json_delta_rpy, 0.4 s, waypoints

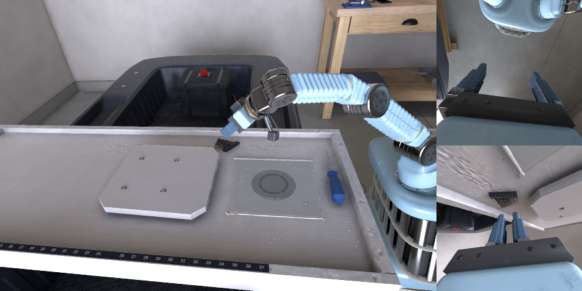R 235 -847 844, -30 -60 -74, 89 -45 0, 18. L 312 -32 961, 0 0 -100, 0 100 0, 94. Camera 926 -757 1298, -80 -14 -59, -13 99 -7

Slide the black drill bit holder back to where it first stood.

{"right": {"position": {"x": 1.8, "y": 3.3, "z": -25.3}, "rotation": {"roll": 0.1, "pitch": 0.0, "yaw": -7.9}}, "left": {"position": {"x": -0.2, "y": 0.4, "z": 0.1}, "rotation": {"roll": -0.1, "pitch": 0.0, "yaw": 0.0}}}
